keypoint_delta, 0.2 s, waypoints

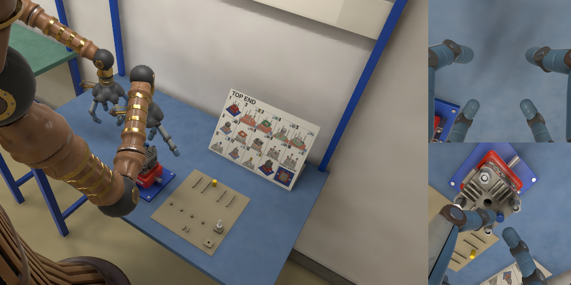R -180 903 925, 0 100 0, 53 0 85, 19, tips 0 -20 179, 142 0 161, 0 19 178, -142 0 161. L -373 992 1160, 0 100 0, -63 0 78, 101, tips 0 60 179, 61 0 179, 0 -60 179, -60 0 179. Base. Camera 1108, 6 69 72, 100 -9 0

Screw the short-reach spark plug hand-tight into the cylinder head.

R500499500499500497503500505t500500500i504500496m500501500r496500497 L500500500503501497498501504t500500500i501500500m500500500r500500500 B500500500
